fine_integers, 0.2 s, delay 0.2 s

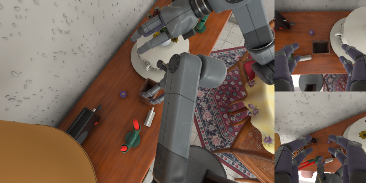R 751 -247 1484, 61 32 -73, -13 -87 -48, 52, tips 22 -36 176, 22 35 176, -22 35 175, -22 -35 176. L 667 -218 1291, 47 -2 -88, -4 -100 0, 133, tips 22 76 176, 22 -76 176, -22 -75 176, -22 75 176. Camera 590 35 1877, 21 -29 -93, -85 -53 -3
75147,-24691,148392,-25451,3847,-8218,5159,2211,-3555,17581,2211,3524,17587,-2211,3469,17548,-2211,-3494,17556,66666,-21846,129055,30423,-602,7570,13252,2211,7601,17632,2211,-7571,17637,-2211,-7543,17614,-2211,7545,17604

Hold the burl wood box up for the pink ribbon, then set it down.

done
